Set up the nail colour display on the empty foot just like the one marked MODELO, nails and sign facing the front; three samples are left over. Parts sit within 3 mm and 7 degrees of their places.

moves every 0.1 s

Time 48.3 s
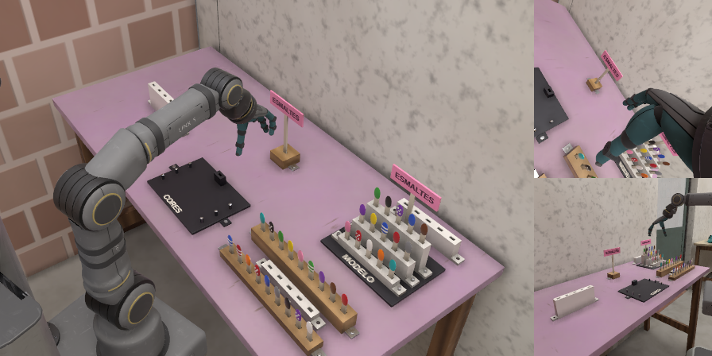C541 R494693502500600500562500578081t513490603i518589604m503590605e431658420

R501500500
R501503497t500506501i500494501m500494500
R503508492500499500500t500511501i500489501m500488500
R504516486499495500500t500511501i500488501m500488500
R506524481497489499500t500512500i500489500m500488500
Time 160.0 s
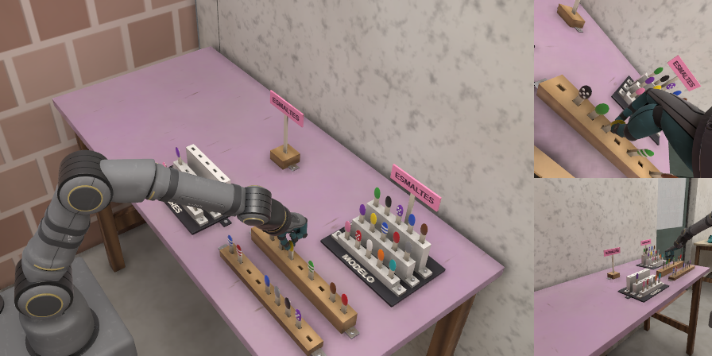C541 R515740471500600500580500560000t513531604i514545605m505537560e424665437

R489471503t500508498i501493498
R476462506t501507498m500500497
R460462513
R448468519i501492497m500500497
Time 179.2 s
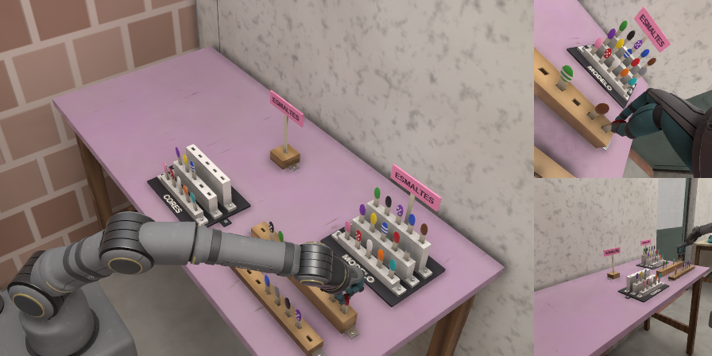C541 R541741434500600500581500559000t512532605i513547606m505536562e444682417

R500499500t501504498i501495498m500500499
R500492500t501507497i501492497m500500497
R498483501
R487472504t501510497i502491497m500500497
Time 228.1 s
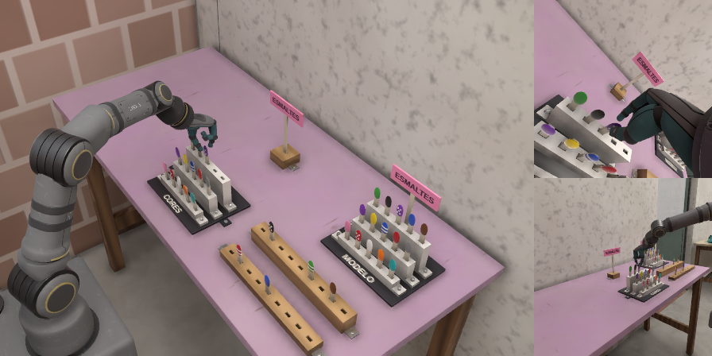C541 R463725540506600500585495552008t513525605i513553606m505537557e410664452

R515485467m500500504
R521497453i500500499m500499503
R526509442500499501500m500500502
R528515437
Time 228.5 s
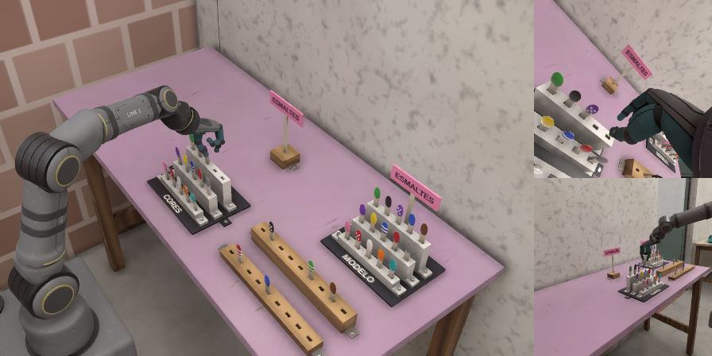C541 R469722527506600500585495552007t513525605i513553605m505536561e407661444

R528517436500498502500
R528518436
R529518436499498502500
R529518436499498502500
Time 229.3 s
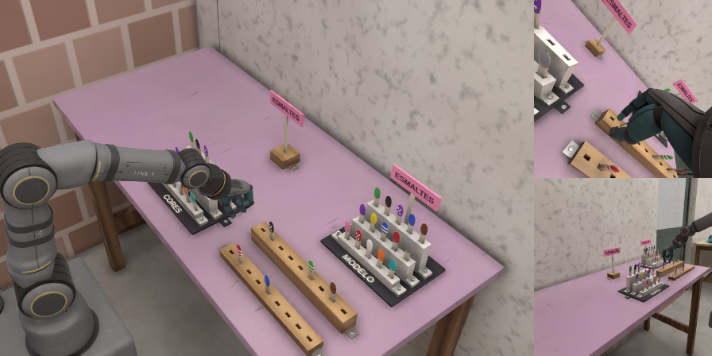C541 R486733486502600500583498556008t513525605i513553605m505536562e401658433

R529512435
R529511435499498501500
R529508436499498501500
R527506439
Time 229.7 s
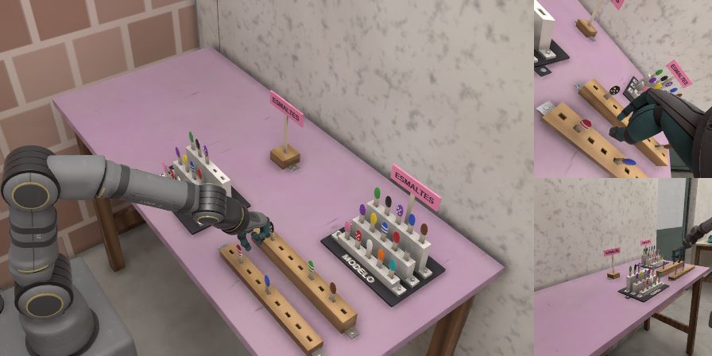C541 R494737467500600500582499557008t513525605i513553605m505536562e405659432

R522505450
R516504463
R509503479
hold
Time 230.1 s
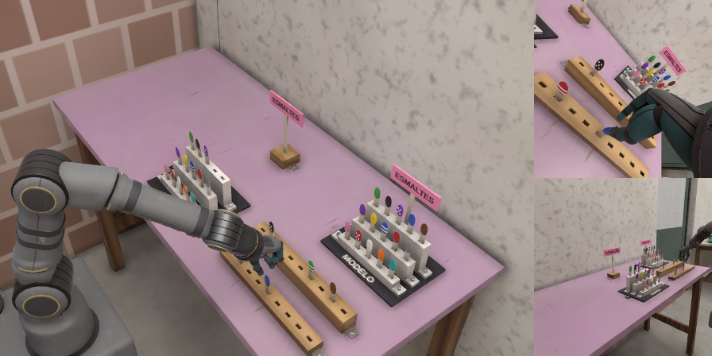C541 R501738451500600500582500558008t513525605i513553605m505536562e410660431

hold
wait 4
R500500501
hold
hold
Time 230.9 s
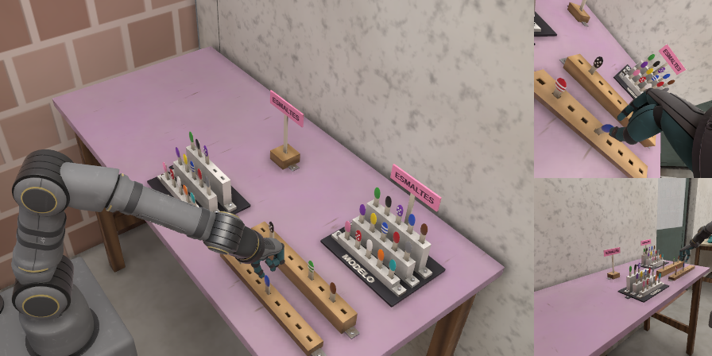C541 R501739450500600500582500558008t513525605i513553605m505536562e410660431

R501507500500499500500
R501515500t500503500i500499500
R501522500500498500500t500505500i500497500
R500522500t500505500
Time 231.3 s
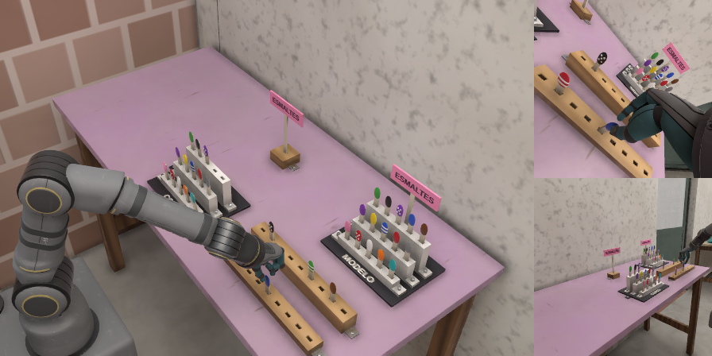C541 R502742450500600500581500559005t513527605i513553605m505536562e412660431

R500516500t500505500i500496500
Rt500505500i500496500
Rt500505500
R500500501t500505500i501496500
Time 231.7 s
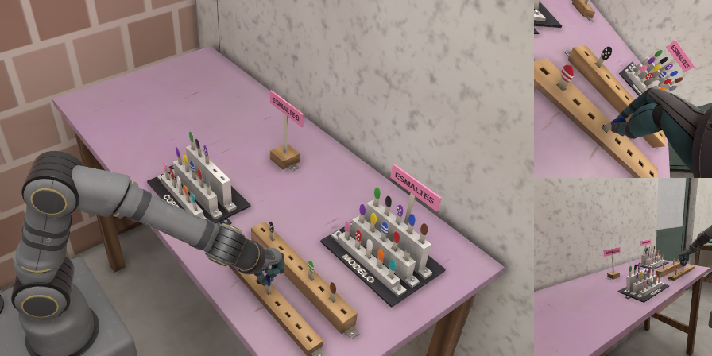C541 R502746450500600500580500559000t513533605i513548605m505536562e414661431

R500493501t500501499i500499500
R500484502t501505498i501496499
R496474510t501507497i501494497m500500497
R491468521
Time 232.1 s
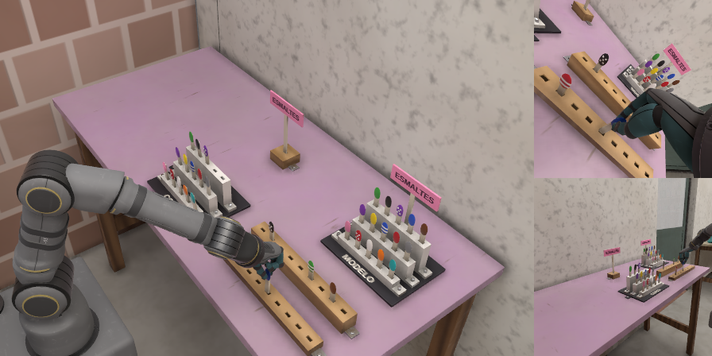C541 R501741452500600500580500559000t513534604i514548605m505537561e412660431

R483468537t500507498i501493498
R478472550501500500500m500500497
R474477558501501499500
R473481562t501507498m500500497
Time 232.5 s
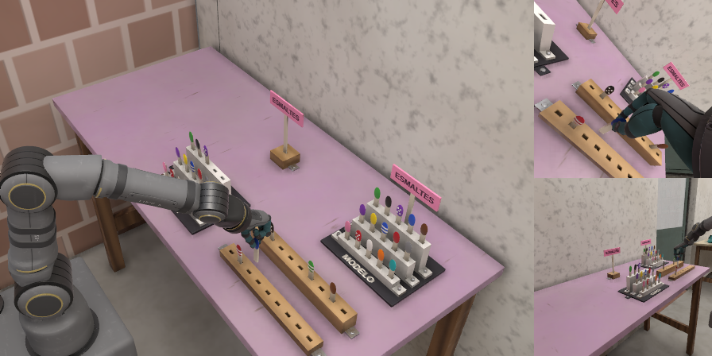C541 R494732467501600500581499559000t512534605i514547605m505537557e404659431

R472483564501502499500
R473484565502502499500
R473485565502502499500m500501498
R473486565502502499500
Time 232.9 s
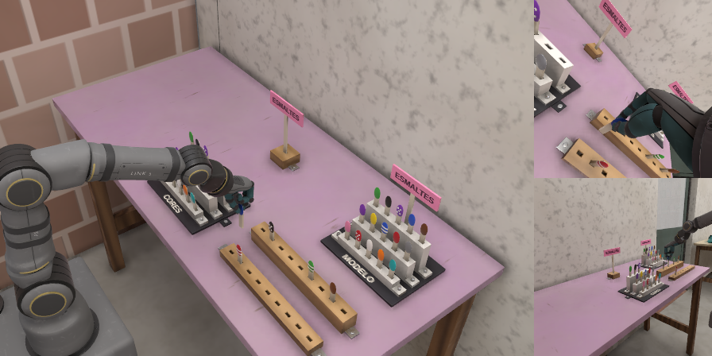C541 R485727488502600501582498557000t513534605i514547605m505537555e400658432

R473488565502502499500
R474489565502502499500
R475490566502502499500
R475491566501502499500
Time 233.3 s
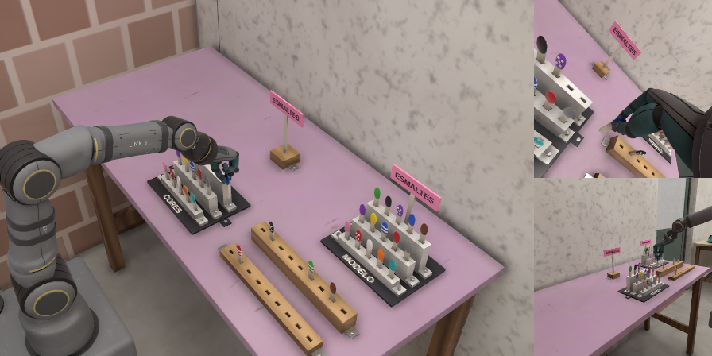C541 R477723510503600502583496556000t513534605i514547605m505538554e402659436

R476494565501502499500
R477497562
R482501550501501499500
R487503537
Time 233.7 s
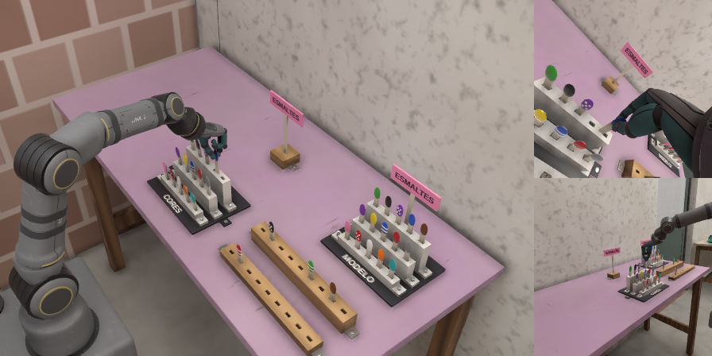C541 R469723529504600503584495554000t513534605i514547605m505538554e407661444

R493503520
R497502509
hold
R501500500
hold
